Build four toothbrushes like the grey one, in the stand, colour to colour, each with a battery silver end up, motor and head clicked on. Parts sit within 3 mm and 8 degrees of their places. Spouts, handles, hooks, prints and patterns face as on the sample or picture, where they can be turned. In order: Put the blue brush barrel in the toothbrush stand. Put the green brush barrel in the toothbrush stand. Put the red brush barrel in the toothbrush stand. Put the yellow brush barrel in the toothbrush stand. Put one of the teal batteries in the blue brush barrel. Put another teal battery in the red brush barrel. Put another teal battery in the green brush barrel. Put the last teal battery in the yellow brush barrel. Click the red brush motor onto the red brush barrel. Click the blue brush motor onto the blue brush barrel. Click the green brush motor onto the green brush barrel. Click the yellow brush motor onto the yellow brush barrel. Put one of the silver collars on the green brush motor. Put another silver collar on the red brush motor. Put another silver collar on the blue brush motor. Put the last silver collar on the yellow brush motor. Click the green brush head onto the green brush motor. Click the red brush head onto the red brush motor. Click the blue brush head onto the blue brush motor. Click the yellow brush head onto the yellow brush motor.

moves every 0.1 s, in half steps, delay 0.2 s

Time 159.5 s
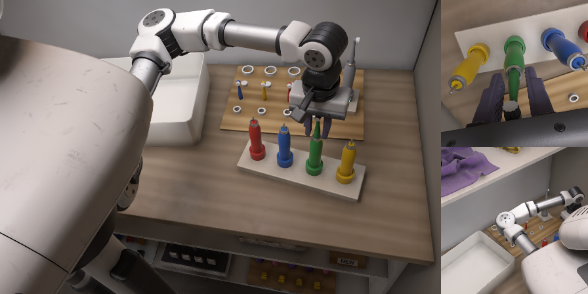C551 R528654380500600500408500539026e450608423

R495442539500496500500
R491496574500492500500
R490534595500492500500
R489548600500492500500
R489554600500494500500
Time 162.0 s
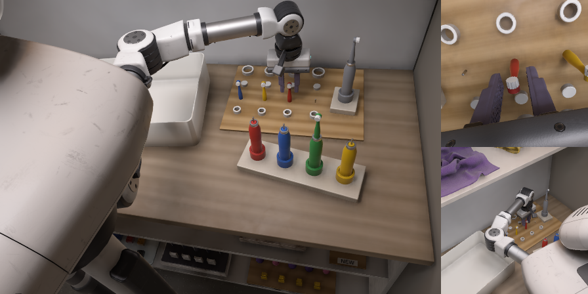C551 R521690445500600499402500519029e432624426

R500528500
hold
R500504500
R500500500
R500500500500498500471
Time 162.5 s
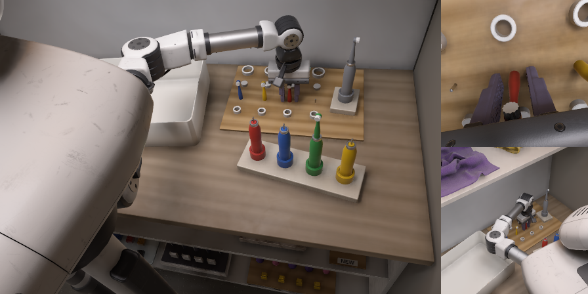C551 R521695445500600499402500519029e433627426

hold
hold
hold
hold
hold
hold
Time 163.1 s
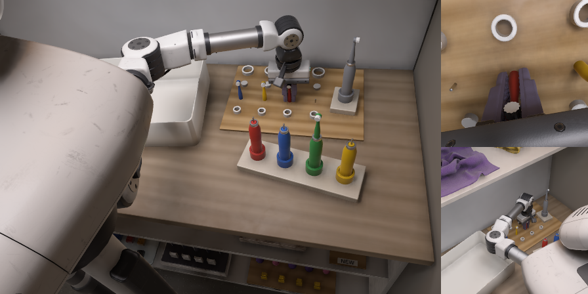C551 R521695445500600499402500518012e433627426

hold
R500474500
R498448499
R491432485502504501500e488470503
R483430469502508501500e476474502
R476442456500508500500e469476501
R472454448500508500500
